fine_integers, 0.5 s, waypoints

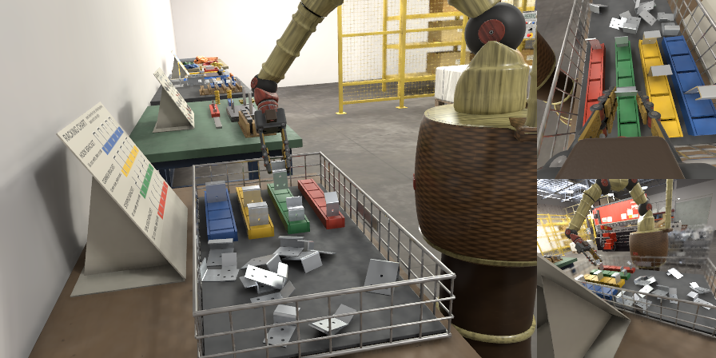R 583 -21 121, -26 60 -76, 93 37 -3, 39. Base. Camera 264 1210 500, 26 -91 -31, -97 -25 -6
58331,-2083,12124,-14136,-20600,-4891,3913,0,0,0

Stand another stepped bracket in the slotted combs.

58279,-2761,11860,-13794,-21019,-5000,2972,11,-9,-1
